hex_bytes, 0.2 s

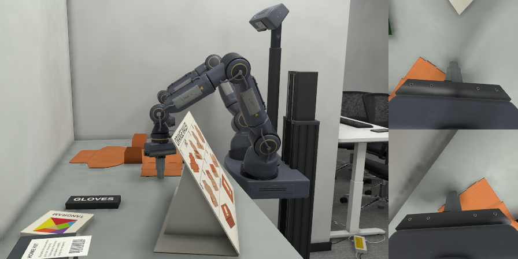R -157 403 1861, 0 100 9, 85 5 -52, 0. L -120 403 1230, 1 100 -8, -79 -4 -62, 0. Base. Camera 422, 0 19 98, 100 -1 0

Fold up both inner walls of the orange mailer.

8587E085D7FD80481CFFF7647B584A80280181DFFF800800800
